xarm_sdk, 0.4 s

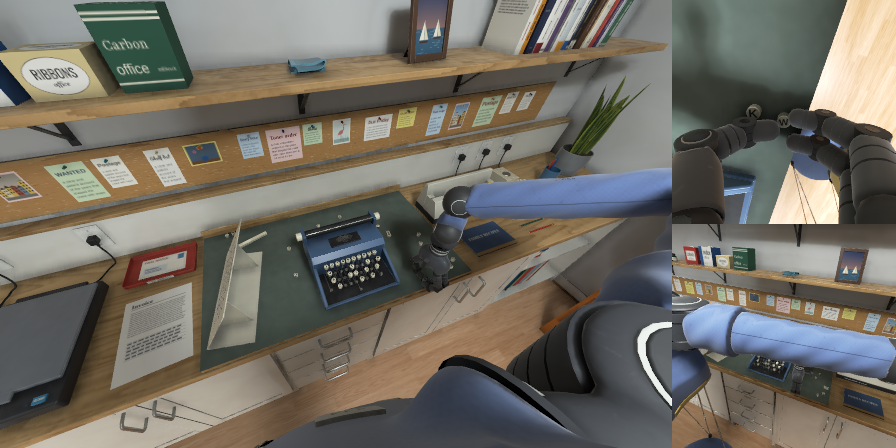R 462 -499 28, 0 1 -100, -98 -20 0, 8, tips 0 -16 158, 15 14 160, -15 14 160. Base. Head -20 45. Camera 130 -37 799, 66 -24 -71, -34 -94 0
arm.set_servo_cartesian([462.1, -499.4, 28.5, -180.0, 0.4, -78.6])
arm.set_gripper_position(44)
arm.move_thumb(0.0, -16.4, 158.4)
arm.move_index(15.2, 14.1, 160.3)
arm.move_middle(-15.2, 13.7, 159.6)
base.move(0.0, 0.0, 0.0)
head.move(-19.9, 45.0)

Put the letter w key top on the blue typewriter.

arm.set_servo_cartesian([461.7, -499.2, 55.2, -180.0, 0.4, -78.6])
arm.set_gripper_position(0)
arm.move_thumb(0.0, -13.3, 157.3)
arm.move_index(15.2, 11.1, 159.2)
arm.move_middle(-15.2, 12.7, 158.6)
head.move(-19.9, 44.9)
